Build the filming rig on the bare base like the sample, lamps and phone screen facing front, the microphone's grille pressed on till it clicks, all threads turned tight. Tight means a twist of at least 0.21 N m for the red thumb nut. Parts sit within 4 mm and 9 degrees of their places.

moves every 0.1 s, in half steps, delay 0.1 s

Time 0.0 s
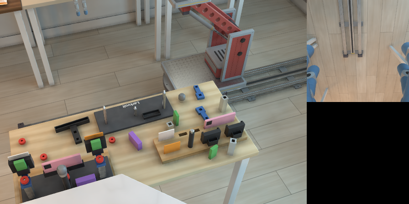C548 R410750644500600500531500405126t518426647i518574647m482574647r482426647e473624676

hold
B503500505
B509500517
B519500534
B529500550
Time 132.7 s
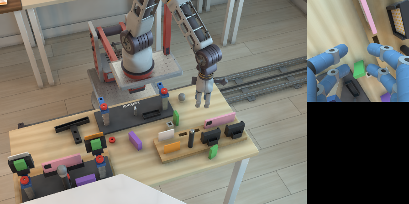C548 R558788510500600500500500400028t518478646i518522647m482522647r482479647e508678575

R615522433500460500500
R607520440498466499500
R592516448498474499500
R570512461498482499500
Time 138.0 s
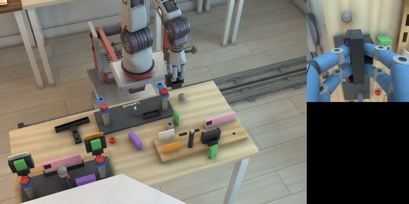C548 R519772543501600498529498404012t518486646i518514646m482515646r482486646e475670618

R424490550
R453508529
R478528515
R495538503
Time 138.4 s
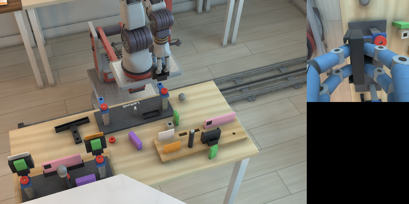C548 R509774550501600498529498404012t518486646i518514646m482515646r482486646e471672629

R497534500
R500520497
R501508498
hold
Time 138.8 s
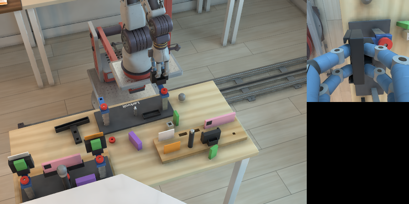C548 R508778550500600499529499404012t518486646i518514646m482515646r482486646e472671626

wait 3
R501502498
R502506497i500476488m500477490r500522490
R502508497
R501508498
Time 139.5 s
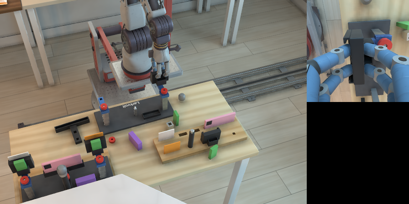C548 R509779550500600499529499404012t518485646i518514646m482515646r482486646e473671625

R500510500
R499510502
R500510500
R500510500
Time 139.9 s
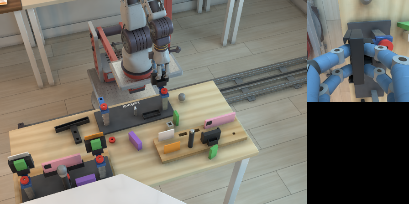C548 R509781550500600499529499404012t518485646i518514646m482514646r482486646e473670624

R500510500
R500508500
R500504500
hold
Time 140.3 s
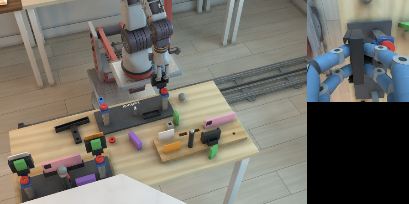C548 R509783550500600499529499404012t518485646i518514646m482514646r482486646e474670623

hold
R500500500t500508497i500487495m500488496r500512496
R500502500t500501500i500499500m500499500r500501500
Rt500499500i500501500m500501500r500499500
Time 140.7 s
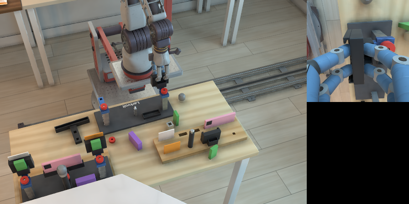C548 R509783550500600499529499404014t518485646i518514647m482515647r482485647e474670623

hold
Rt500499499i500500499m500500499r500500499
Ri500501500m500501500r500499500
Rt500496500i500505500m500504500r500495500
Rt500495501i500506500m500505500r500494500
Rt500496501m500504500
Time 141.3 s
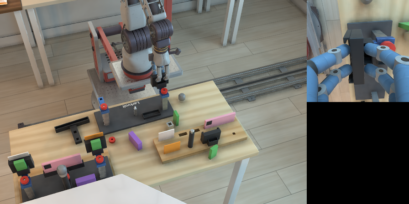C548 R509783550500600499529499404021t518481646i518518647m482519646r482482646e474670623

R500488500t500499500i500502500r500498500
R500468500500502500500
R505452491500512500500
R514448473500528500500
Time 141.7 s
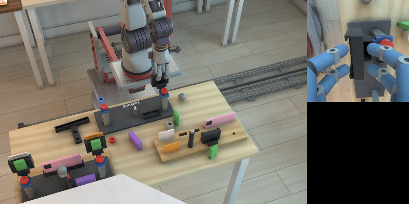C548 R509778549500600498526499403026t518479646i518521647m482522646r482479646e473671626

R528460448501550498500
R542480421501576498500
R552504406501592498500
R552522406500598500500
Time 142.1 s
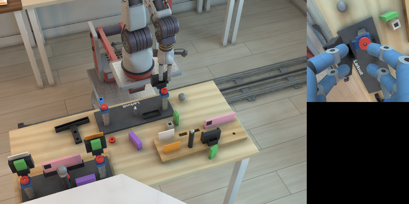C548 R516773535500600500479500402026t518479646i518521647m482522646r482479646e479669612

R545540421500596500500
R537558435498592499500
R527572453498582499500
R518580468498570499500
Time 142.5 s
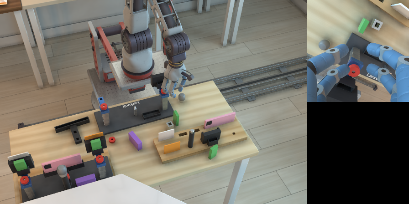C548 R524784521500600500425500433026t518479646i518521647m482522646r482479646e489670593

R510574485500552500500
R503556493498534499500
R502532497498518499500
R500514500
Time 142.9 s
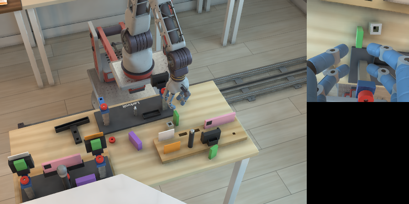C548 R525795519500600500411500455026t518479646i518521647m482522646r482479646e493672585

hold
hold
hold
R503514487500504500500
R506530477500510500500
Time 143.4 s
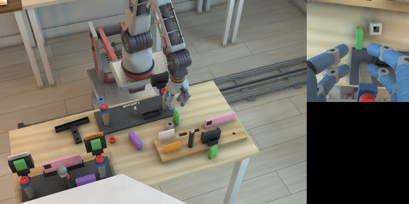C548 R525796519500600500410500457026t518479646i518521647m482522646r482479646e494672583

R506548477501512498500
R503554487501510498500
R499548494500506500500
R500532500
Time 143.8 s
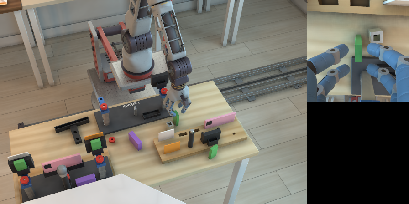C548 R526804515501600501407501463026t518479646i518521647m482522646r482479646e497675576

R500514500
hold
hold
hold
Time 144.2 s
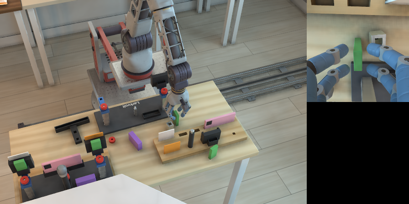C548 R526808515500600500407500464026t518479646i518521647m482522646r482479646e498676573

Rt500503500i500496500m500497500r500503500
Rt500504500i500495500m500495500r500505500
Rt500504500i500495500
Rt500504500i500495500m500495500r500505500
Rt500504500i500495500m500495500r500505500
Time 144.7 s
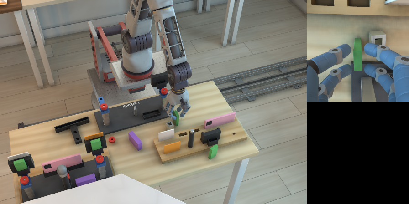C548 R526808515500600500407500464016t518484646i518516647m482517647r482483646e498676573

Rt500504500i500495500m500495500r500505500
Rt500504500i500495500m500495500r500505500
Rt501500500i500499499m500499500r500501500
Rt500504498i500493497m500493497r500507497
Rt500508496i500486494m500487494r500513494
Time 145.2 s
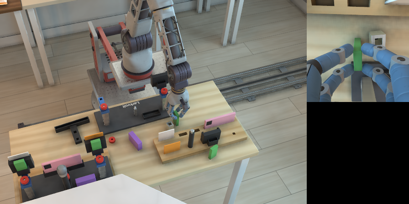C548 R526808515500600500407500464011t519486647i518513647m482513647r482487647e498676573

Rt500511495i500483492m500483492r500517492
Ri500484493m500484493r500516493
hold
hold
R500480500500496500500
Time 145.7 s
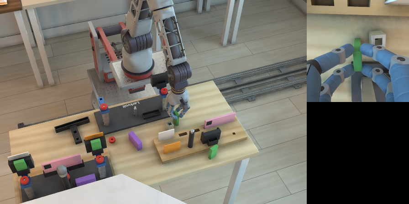C548 R526808515500600500407500464008t519487646i518511646m482512646r482488646e498676573

R499458502500488500500
R499424504500466500500
R495400509502442501500
R491384518502422501500
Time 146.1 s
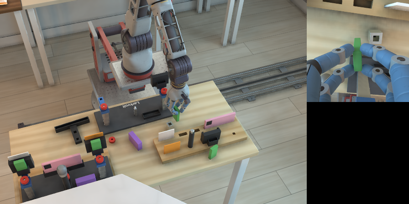C548 R526795516500600500417500444008t519487646i518511646m482512646r482488646e494673582

R486388524502412501500
R480400535500410500500
R475414544502412501500
R469432557502416501500
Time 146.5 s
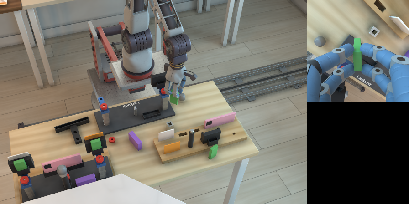C548 R522774522500600500464500407008t519487646i518511646m482512646r482488646e486669599

R466444565502420501500
R460452576502424501500
R458458579502430501500
R464466571503446500500
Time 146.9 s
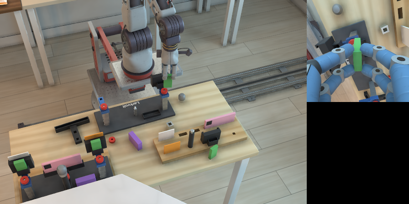C548 R515764537499600500516500401008t519487646i518511646m482512646r482488646e477669618

R472478554503464500500
R485506529502482501500
R493532512
R500542500
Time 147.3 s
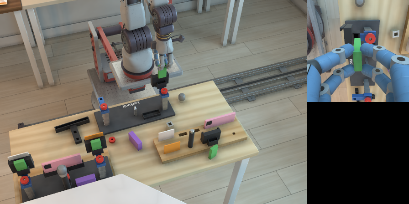C548 R511764544499600500533501406008t519487646i518511646m482512646r482488646e473671625

R500534500
R500520500
R500508500
hold
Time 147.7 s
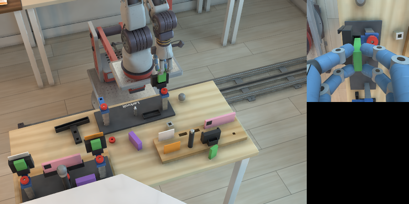C548 R511769545499600501533501405008t519487646i518511646m482512646r482488646e474670623

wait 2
R500500500
R498502503500502500500
R498506503500504500500
R499508502
R500510500
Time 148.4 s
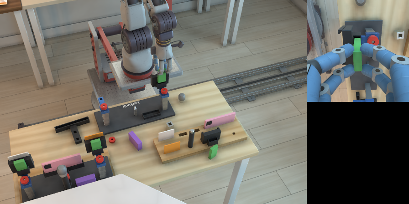C548 R511770545499600501531501405008t519487646i518511646m482512646r482488646e474670623

R500510500
R500508500
hold
hold
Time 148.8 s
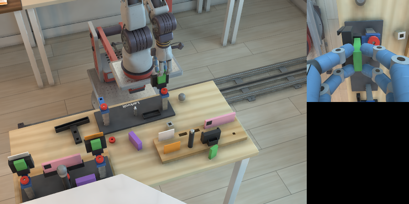C548 R511772545499600501531501405008t519487646i518511646m482512646r482488646e474670623

hold
R500514500
R500526503
R500528503
R499518502
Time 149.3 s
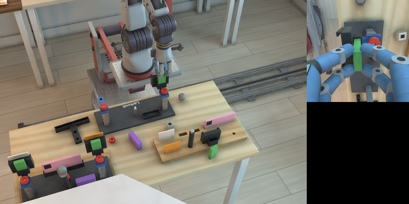C548 R511775545499600501531501405008t519487646i518511646m482512646r482488646e475670621

hold
R500504500
hold
R500500500t499510496i501485494m501485493r501516493
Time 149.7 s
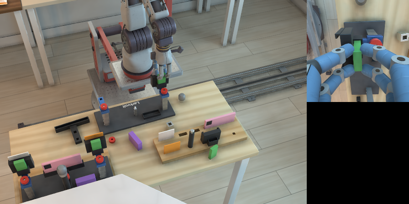C548 R511777545499600501531501405008t519487646i518511646m482512646r482488646e475670620

hold
R500500500t500505498i501492497m501492497r501508497
R500502500t501500500i500499500m500499500r500500501
Rt501500500i500501500m500501500r500499500
Rt500499500
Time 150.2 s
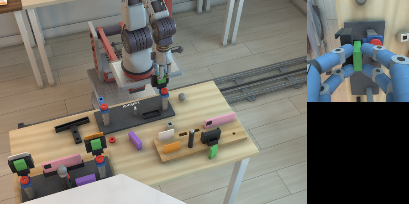C548 R511777545499600501531501405010t519486646i518512647m482513647r482487647e475670620

Ri500501499m500501499r500500499
Rt500499499r500499499
Rt500497500i500504500m500504500r500496500
Rt500497500i500503500m500503500r500497500
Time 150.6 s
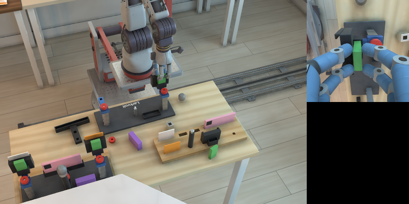C548 R511777545499600501531501405013t519485646i518514646m482514646r482486646e475670620

R500498500i500504500m500503500r500497500
R500490500i500503500m500502500r500498500
R500482500t500499500
R500484500
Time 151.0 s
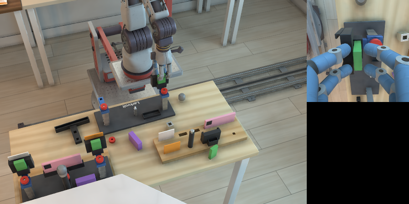C548 R511776545499600501531501405020t519482646i518518646m482518646r482482646e475670621

hold
hold
hold
R501482496500504500500t500502500i500498500m500498500r500502500
R502466488500508500500i500495499m500496499r500504499
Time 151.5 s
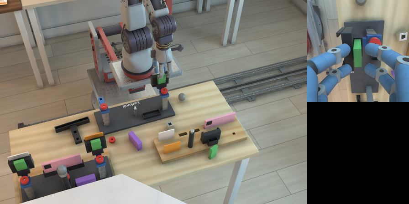C548 R511774545499600501531501405021t519482646i518519646m482518646r482482646e475670622

R505460468500514500500t500500501i500499500m500500501r500500501
R510472446500518500500t500501500i500499500m500499500r500501500
R514492422498528499500t500505498i500493498m500493498r500507498
R515512407498536499500t500501500i500500501m500499500r500501500
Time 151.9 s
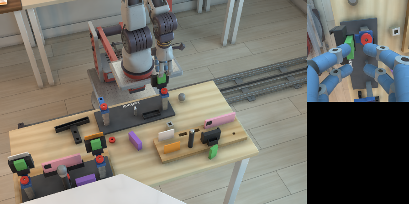C548 R512768537499600501521501402017t519483646i518516646m482516646r482483646e478669616

R515532407500540500500i500502501m500501501r500499501
R515544417500538500500
R512558433497538500500
R509570443497540500500m500501500r500499500
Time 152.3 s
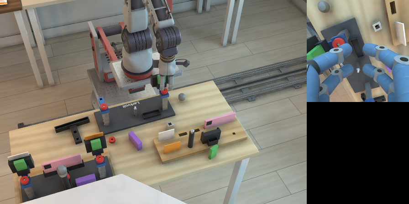C548 R515774520500600501494501400016t519484646i518516647m482516647r482484647e486670597

R508588455498542499500
R506602464498540499500
R506602477498536499500
R503592487498528499500
